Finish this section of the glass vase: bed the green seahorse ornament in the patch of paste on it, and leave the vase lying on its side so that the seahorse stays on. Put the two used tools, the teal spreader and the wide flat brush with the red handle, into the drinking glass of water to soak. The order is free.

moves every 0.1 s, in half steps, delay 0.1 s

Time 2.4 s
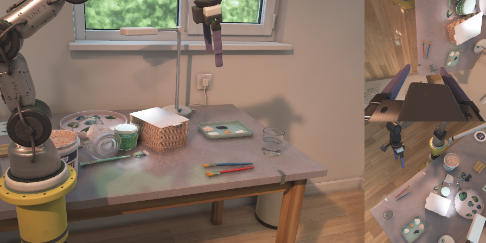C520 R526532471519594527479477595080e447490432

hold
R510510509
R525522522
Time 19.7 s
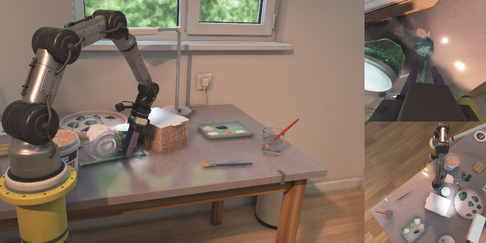C520 R458627515470594485543500410035e454514483

R497510499
hold
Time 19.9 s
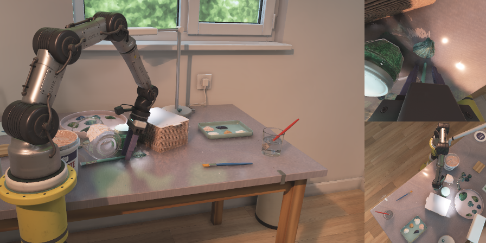C520 R458630515470594485543500410035e454515483

hold
R500500500500502500465
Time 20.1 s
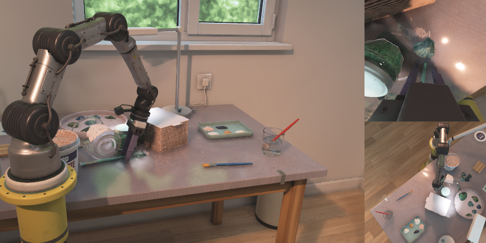C520 R457630515470594485543500410035e454515483

hold
hold
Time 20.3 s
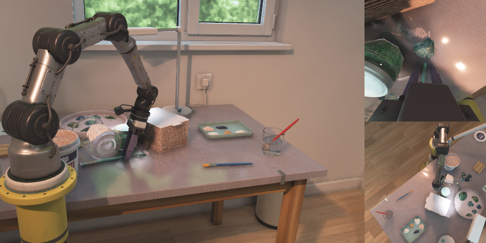C520 R457630515469594485543500410021e454515483

hold
hold
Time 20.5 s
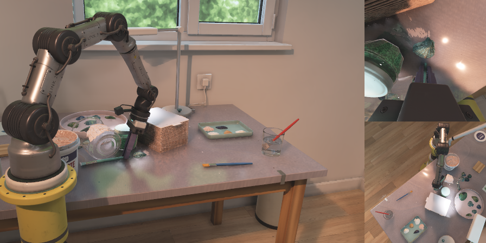C520 R457630515469594486543500410007e454515483

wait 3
R510498493
R523494488
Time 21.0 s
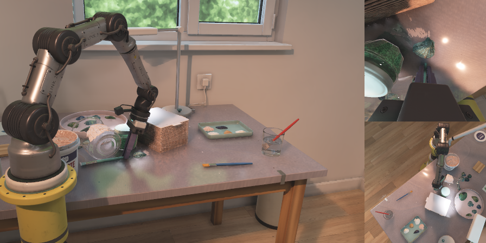C520 R457630515469594486543500410007e454515483

R530486484
R532476483
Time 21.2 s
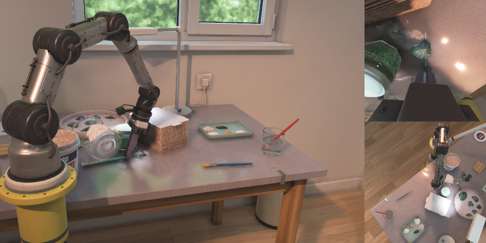C520 R460629514469594486542500409007e455515482

R530462489505498496500
R527452497510496489500
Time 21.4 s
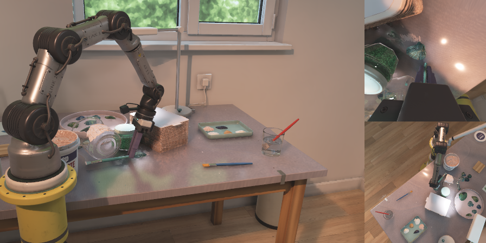C520 R464627512469594486542500409007e457513480

R528452505516496482500
R534456511519494478500
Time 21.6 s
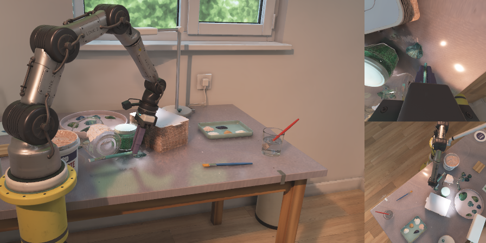C520 R467622512473596489544502410007e456508477

R540460515522494477500
R545460517523494474500
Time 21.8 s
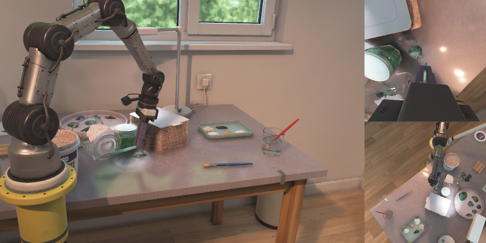C520 R470617513482598496546505411007e453503472

R549458517523492474500
R552458518521492473500
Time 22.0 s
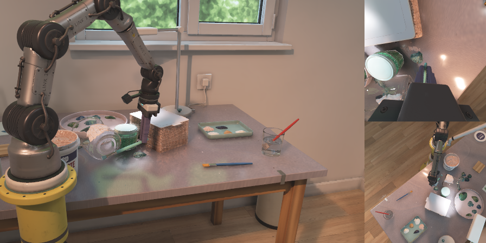C520 R474613514488599503548508413007e451499468

R555460519521492473500
R557458520523492472500
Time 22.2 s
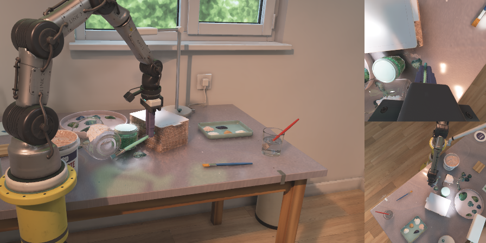C520 R480609516498599512552511415007e449496464

R559456520520490471500
R560456521517490470500
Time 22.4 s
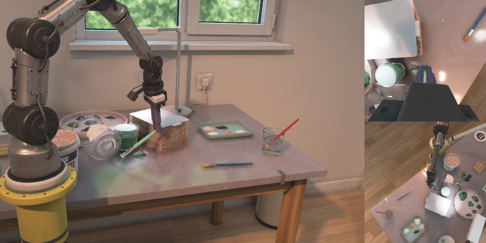C520 R486604519508598520555512418007e448494461

R564454522517490470500
R567454523517490470500
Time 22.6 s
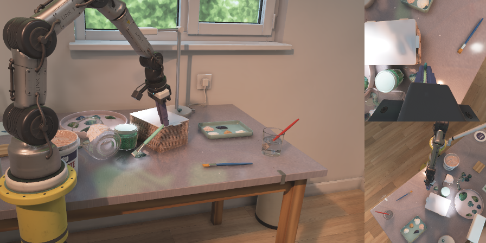C520 R494598521520593530561512422007e447493458

R570452524517490470500
R572452523515490469500
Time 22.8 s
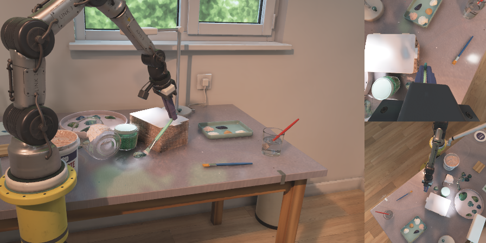C520 R500594523527590535564510424007e447492456

R574450524513488470500
R581448525513488470500
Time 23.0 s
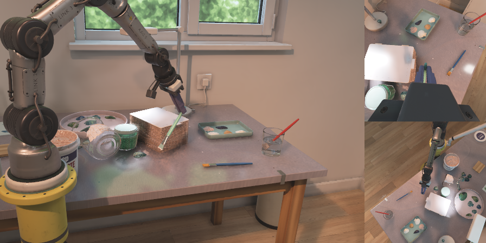C520 R510587527537582543569506428007e448492455

R584448526512488468500
R586448525510488469500
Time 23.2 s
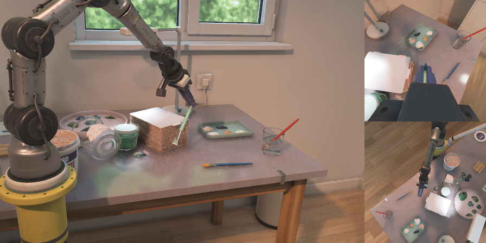C520 R519581530544575549573502432007e450493455

R588448526507488471500
R587450529505488472500
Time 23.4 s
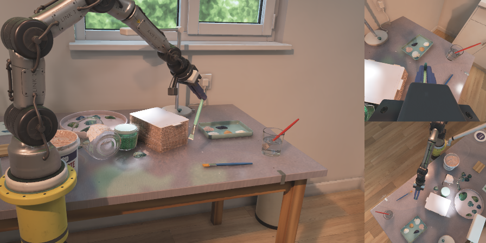C520 R528576533550567555576496435007e452497454

R587452527502490475500
R587454527501488478500
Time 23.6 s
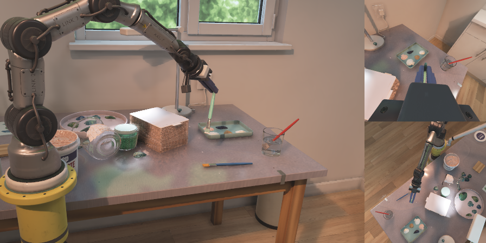C520 R536571535553562557578490438007e455502455

R591460527499488478500
R593464526497488479500
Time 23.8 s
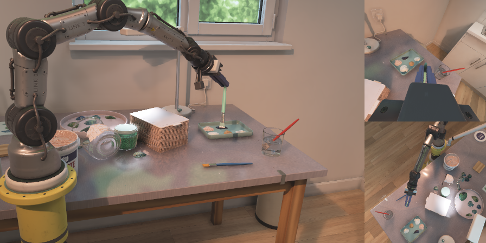C520 R548565539557556561580482442007e460507456

R592468529494488483500
R589480528493488485500
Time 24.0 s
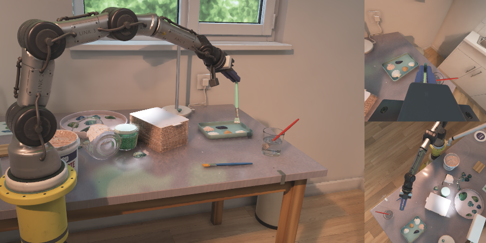C520 R556562541558553562580477445007e466512459

R584502526492488488500
R578522522491490491500
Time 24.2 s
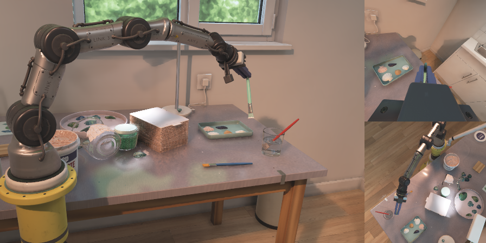C520 R568558546557551564582469451007e474518462

R554538518493492494500
R530544508496494495500
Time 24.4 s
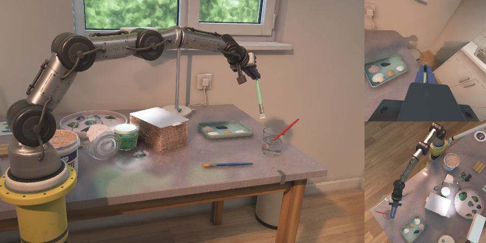C520 R577561548556551565583465456007e482525466

R513532505
R505518502
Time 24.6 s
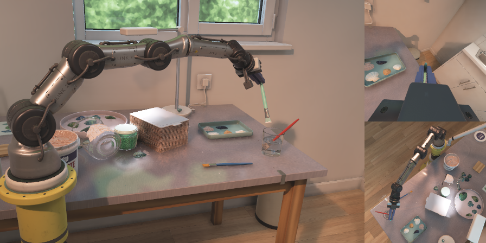C520 R580564549556552565583463458007e486531467

hold
Re500492500
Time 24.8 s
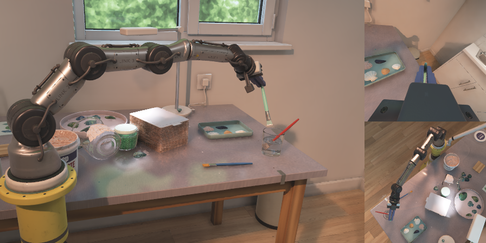C520 R582567550556551565583462459007e486533468

hold
hold
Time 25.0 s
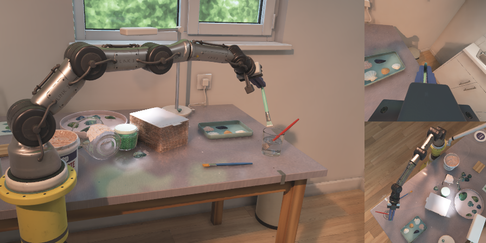C520 R582568549556551565583462459007e486532468

R501524497
R503550492
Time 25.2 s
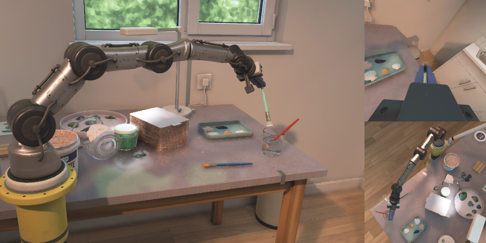C520 R582568549556551565583462459007e486532468

R506568489e506530495
R508574488e509532496
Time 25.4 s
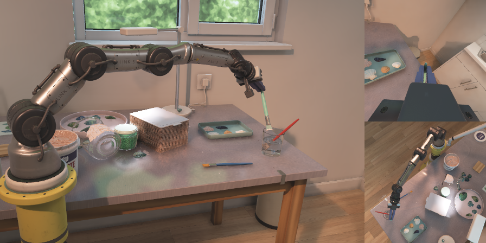C520 R582573549556551565583462459007e487534467

R509572485e509536496
R508560488e509530496
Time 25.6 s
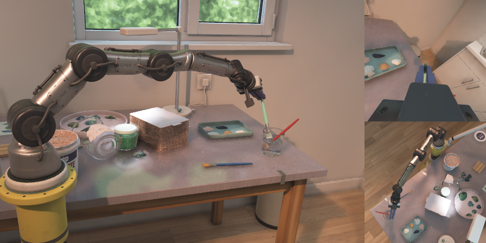C520 R583582547556551565583462459007e487538467

R505540491e505520498
R502522495
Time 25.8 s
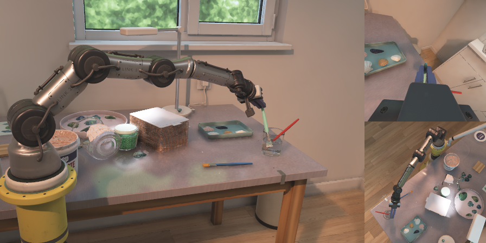C520 R584588546556551565583462459007e488542467

R502510499
hold
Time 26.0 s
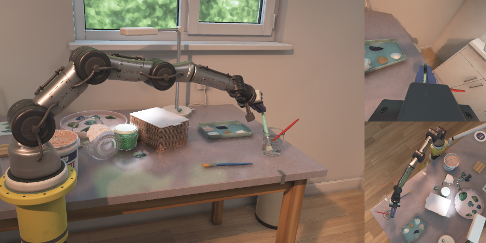C520 R584591545556551565583462459007e489543466

hold
R498498501
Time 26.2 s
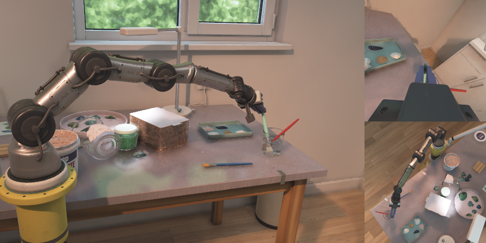C520 R584592545556551565583462459007e489544466

hold
R500500500500500500525
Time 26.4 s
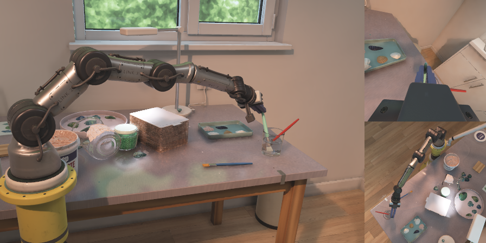C520 R584592545556551565583462459007e489544466

hold
hold
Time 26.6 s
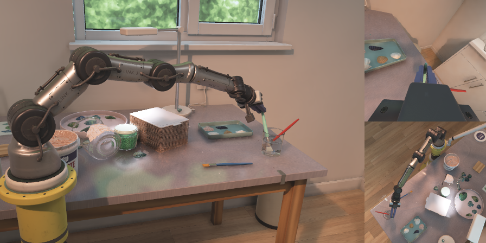C520 R584591545556551565583462459016e489544466

hold
hold
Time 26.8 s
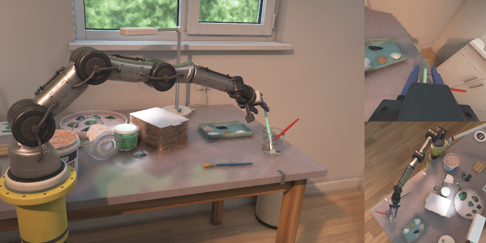C520 R584592545556551565583462459032e489544466

hold
R488484488
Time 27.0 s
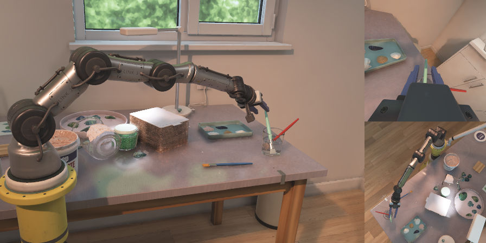C520 R584592545556551565583462459032e489544466

R475464474
R467446465501500502500
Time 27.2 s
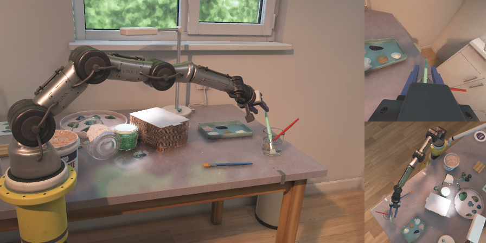C520 R583590544556551565583462459032e488542465

R460438463502498504500
R450430467502498505500
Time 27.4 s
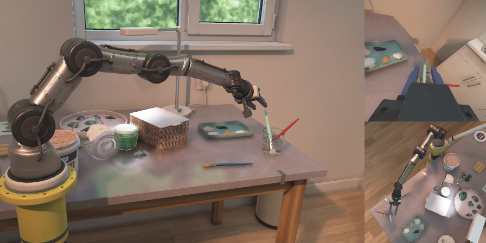C520 R580586542556551565583462459032e484536462

R439430472504498509500
R429436479505500511500
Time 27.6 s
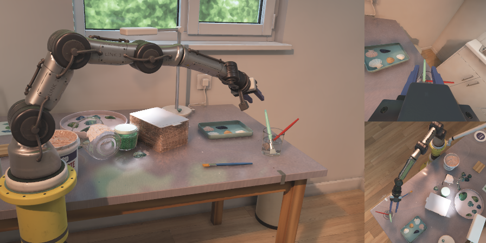C520 R574576537554551566584464459032e479528458

R420444488505500511500
R412454494502498510500
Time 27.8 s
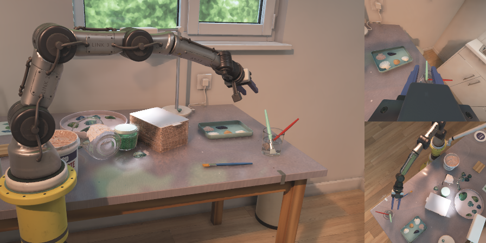C520 R568571535553552567585467458032e472521455

R407462498499498512500
R403470504497500512500
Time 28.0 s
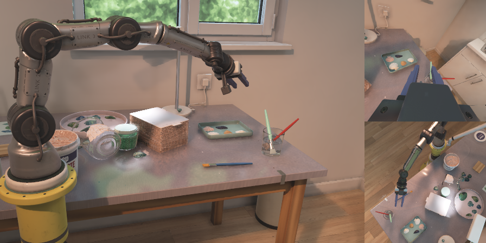C520 R556563533550553568586472458032e465514452

R399476506497500512506
R396482507495502513500
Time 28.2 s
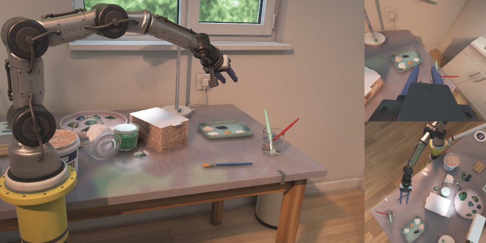C520 R546560533548556568587475458032e458507450

R395486510493502514500
R396492512493502514500
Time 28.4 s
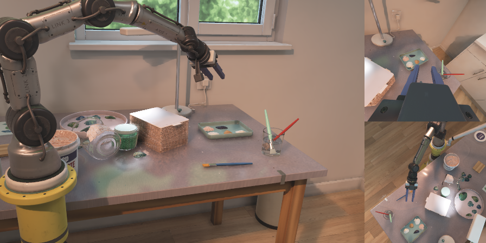C520 R534558534546559567588479458032e451501448

R396496512490502513500
R396500513489502514500
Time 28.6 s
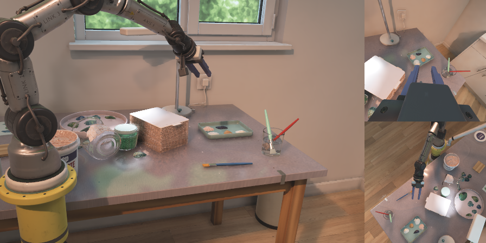C520 R525557535544562565589481458032e445495446

R395504514487504515500
R393508515485504515500
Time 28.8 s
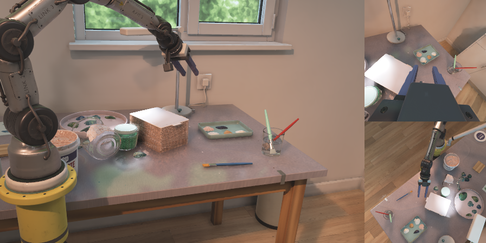C520 R511557536541567561589485457038e440490446

R395510516483504516500
R399514514483506516500
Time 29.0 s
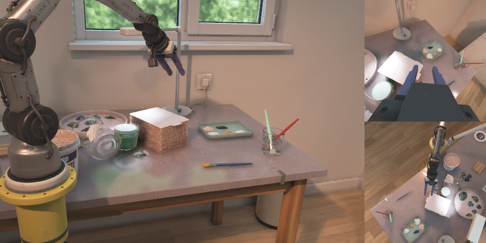C520 R502557537539572558589486457038e436487446

R398518513481508515500
R398520513479508516500
